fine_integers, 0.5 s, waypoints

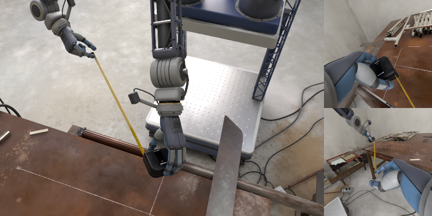R 522 -364 817, -29 77 -56, 94 35 0, 11, tips 13 27 104, 13 66 105, 6 37 55, -8 35 50. L 848 8 825, 42 -23 -88, -62 -78 -9, 66, tips 14 -1 104, 17 -79 105, 3 -80 106, -12 -77 102. Camera 1194 148 1470, -60 -23 -77, -35 94 -1
52172,-36407,81735,-12900,-18483,-6774,1146,1300,2720,10402,1293,6581,10529,553,3669,5540,-824,3486,4957,84792,839,82543,27972,-10023,7483,6570,1448,-86,10433,1671,-7868,10526,327,-7963,10552,-1154,-7704,10239

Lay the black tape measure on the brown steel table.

52195,-36363,81784,-12901,-18487,-6772,2386,1300,1820,10402,1281,7131,10530,553,3673,6186,-824,3385,5457,84752,796,82561,28052,-9813,7475,5077,2056,-1873,10455,1534,-7186,10574,235,-7158,10521,-1108,-7373,10245
